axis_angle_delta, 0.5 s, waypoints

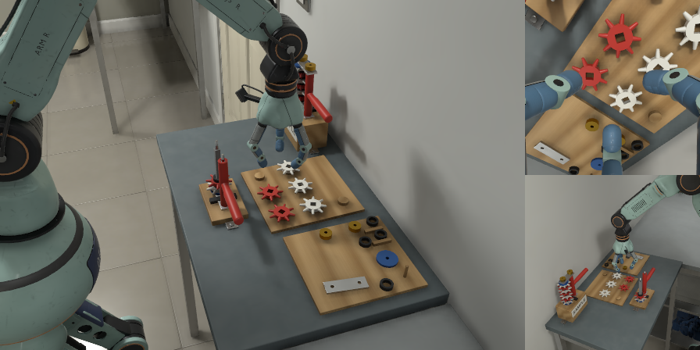R 460 -1 135, -1 0 -100, 98 18 -1, 57, tips 0 -36 147, 32 18 147, -32 18 147. Base. Camera 172 -846 771, 23 76 -61, 96 -29 0

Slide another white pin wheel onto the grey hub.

position: 6.7 -4.0 -6.4; rotation: 0.06 -0.04 -1.00 9.8; gripper: 5.7; thumb: 0.0 0.0 0.0; index: 0.0 0.0 0.1; middle: 0.0 0.0 0.0
base: 0.0 0.0 0.0
